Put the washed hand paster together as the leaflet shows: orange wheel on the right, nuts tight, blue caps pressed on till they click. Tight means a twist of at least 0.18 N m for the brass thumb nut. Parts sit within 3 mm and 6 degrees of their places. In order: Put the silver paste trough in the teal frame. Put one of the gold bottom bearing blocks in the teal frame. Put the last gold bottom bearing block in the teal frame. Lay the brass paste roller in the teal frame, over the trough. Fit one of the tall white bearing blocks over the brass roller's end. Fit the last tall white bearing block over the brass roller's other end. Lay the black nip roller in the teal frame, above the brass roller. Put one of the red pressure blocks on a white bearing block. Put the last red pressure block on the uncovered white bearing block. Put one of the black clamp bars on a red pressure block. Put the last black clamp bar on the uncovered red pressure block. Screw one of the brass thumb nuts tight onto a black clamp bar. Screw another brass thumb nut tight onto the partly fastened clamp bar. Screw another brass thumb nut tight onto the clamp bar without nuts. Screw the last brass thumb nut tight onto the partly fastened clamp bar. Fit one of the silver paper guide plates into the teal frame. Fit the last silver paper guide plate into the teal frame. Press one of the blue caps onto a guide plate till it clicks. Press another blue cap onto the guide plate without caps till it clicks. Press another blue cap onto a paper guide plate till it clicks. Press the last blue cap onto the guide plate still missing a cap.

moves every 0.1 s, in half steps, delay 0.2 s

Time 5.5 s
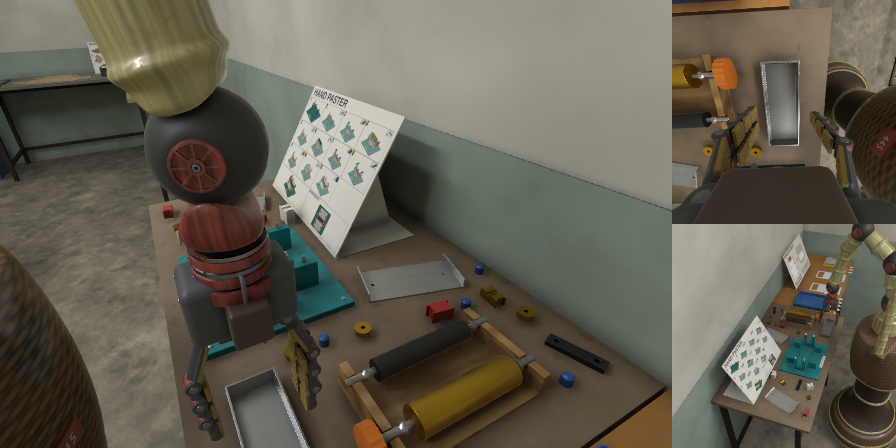C529 R479587318500600500410500456084e444418315

hold
R500508498
R503520497
R505530497
R502534499
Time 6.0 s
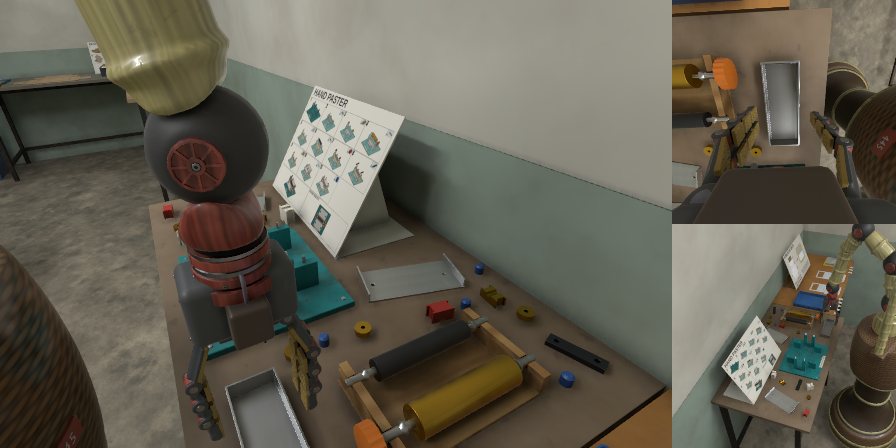C529 R479587318500600500410500456084e445419315

R500532498
R498528500
R498518500500500498500
R499510498
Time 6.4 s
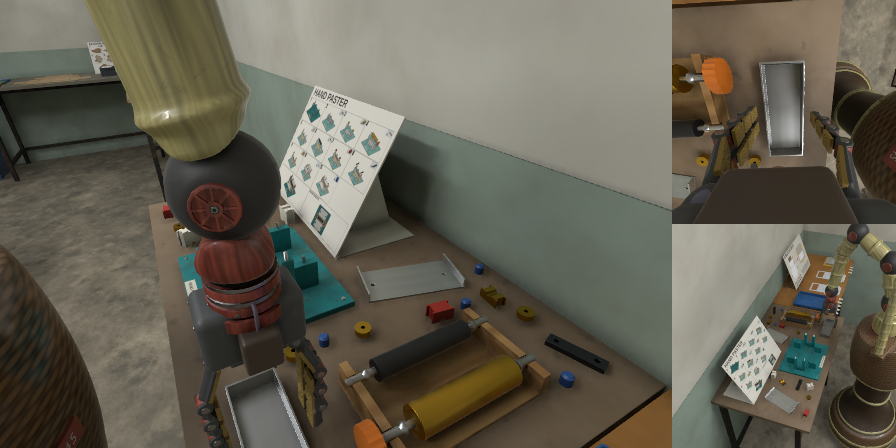C529 R480595318499600500410499456084e451425315

R499502498
hold
hold
R499498498500500500471
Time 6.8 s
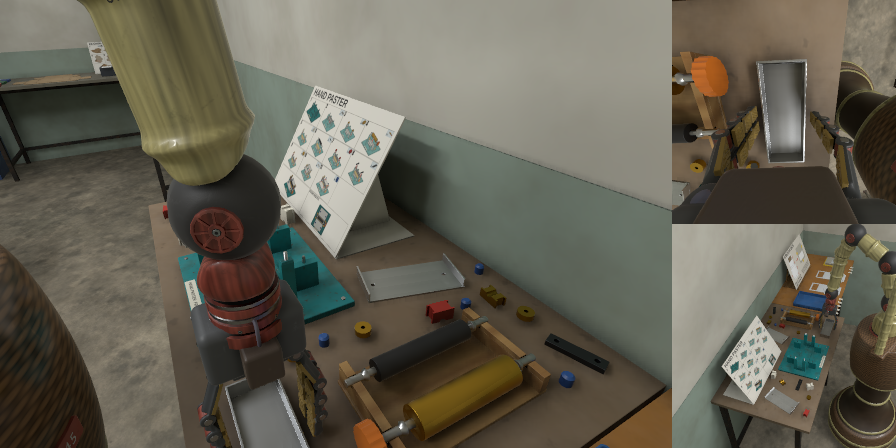C529 R480598318500600500410500456084e453427315

hold
hold
hold
hold
hold
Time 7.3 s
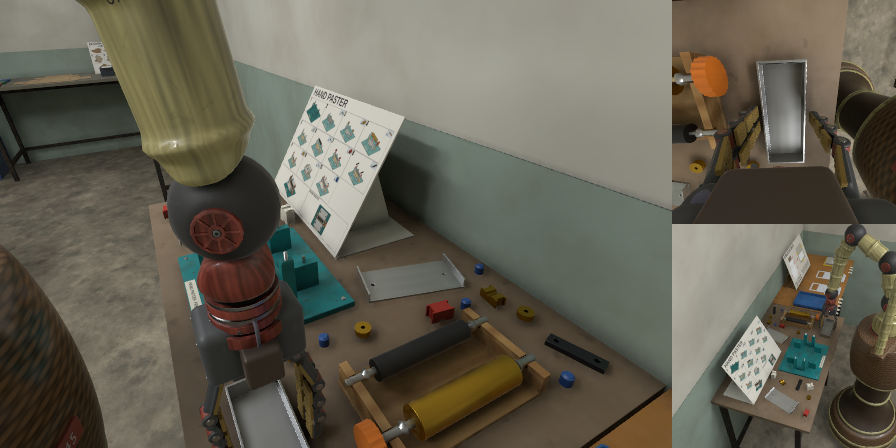C529 R480598317500600500410500456077e453427315

hold
hold
hold
hold
